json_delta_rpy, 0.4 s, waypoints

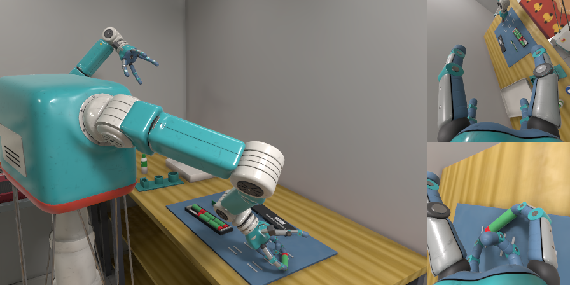R 397 -485 34, 42 -60 -68, -39 56 -73, 67, tips 0 -98 106, 37 0 124, 0 -17 79, -36 0 124. L 460 297 507, 14 -81 -57, -97 0 -25, 126, tips 0 73 123, 73 0 123, 0 -73 123, -73 0 123. Camera -359 -981 619, 67 69 -27, 72 -69 1

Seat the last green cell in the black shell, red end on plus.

{"right": {"position": {"x": 2.3, "y": 43.8, "z": 53.9}, "rotation": {"roll": 4.0, "pitch": 2.4, "yaw": -16.4}, "thumb": {"thumb_x": 0.0, "thumb_y": -0.5, "thumb_z": -0.5}, "index": {"index_x": -12.9, "index_y": 0.0, "index_z": -2.9}, "middle": {"middle_x": 0.0, "middle_y": 0.0, "middle_z": -0.1}, "ring": {"ring_x": 13.5, "ring_y": 0.0, "ring_z": -3.0}}, "left": {"position": {"x": -0.2, "y": 0.2, "z": 0.1}}}
